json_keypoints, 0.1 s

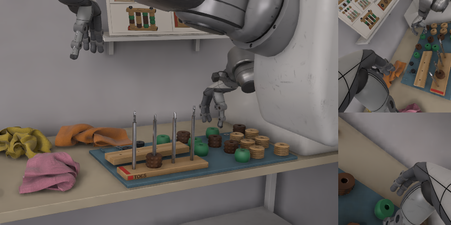R 771 -212 865, 0 0 -100, 100 1 0, 54, tips 13 16 134, 26 86 135, 7 86 135, -11 44 72. L 570 262 1130, 0 0 -100, -77 64 0, 104, tips 9 10 133, 25 -112 135, 6 -113 135, -11 -113 131. Base. Camera -527 632 1288, 86 -45 -25, -46 -89 3
{"right": {"points": [771.3, -213.0, 985.3, 734.1, -212.8, 865.4, 808.0, -212.1, 865.2], "thumb": [12.9, 15.9, 133.6], "index": [26.0, 85.6, 135.0], "middle": [6.5, 86.2, 134.7], "ring": [-10.7, 43.8, 71.6]}, "left": {"points": [570.3, 262.0, 1249.7, 522.8, 301.4, 1129.6, 617.8, 222.2, 1129.7], "thumb": [8.8, 10.0, 133.1], "index": [24.9, -112.4, 134.9], "middle": [6.5, -112.6, 135.3], "ring": [-11.4, -113.3, 131.3]}, "base": [0.0, 0.0, 0.000]}

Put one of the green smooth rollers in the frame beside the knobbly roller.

{"right": {"points": [770.6, -212.1, 985.4, 733.9, -212.1, 865.3, 807.7, -211.6, 865.4], "thumb": [13.1, 15.9, 133.6], "ring": [-10.7, 43.8, 71.7]}, "left": {"points": [570.0, 262.4, 1249.8, 522.5, 301.8, 1129.8, 617.5, 222.6, 1129.9]}, "base": [-0.1, 0.1, 0.000]}
